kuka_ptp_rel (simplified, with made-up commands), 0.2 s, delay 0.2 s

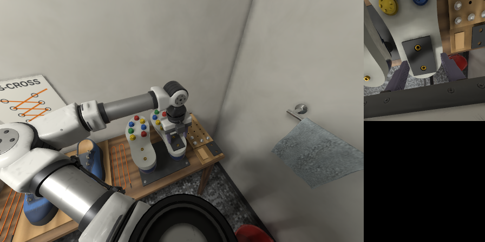R joints -72 103 82 131 75 87 94, 594 30 184, 0 0 -100, 45 -90 0, 64. Torso joints 660. Base. Camera 250 2 641, 70 1 -72, 2 -100 0

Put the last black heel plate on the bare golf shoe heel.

PTP_REL {A1 7.65, A2 1.32, A3 0.84, A4 -3.09, A5 -0.66, A6 -0.47, A7 -4.46}
